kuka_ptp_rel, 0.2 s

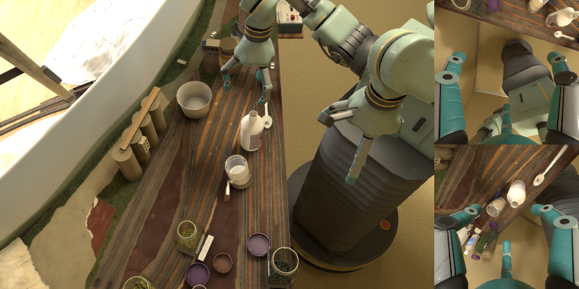R joints -20 115 57 123 -92 110 61, 347 -309 1227, 21 12 -97, -72 69 -8, 94, tips 0 -55 147, 48 28 147, -48 28 147. L joints 140 9 -91 77 -92 134 -64, 366 -6 1357, 0 0 -100, 0 -100 0, 142, tips 0 82 147, 71 -41 147, -71 -41 147. Torso joints 393. Camera 801 89 2031, -31 -37 -88, -73 69 -3

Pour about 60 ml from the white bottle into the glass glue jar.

R: PTP_REL {A1 -1.18, A2 -2.09, A3 0.07, A4 3.06, A5 0.24, A6 -4.07, A7 -4.12}
R: GRIP(96.4)
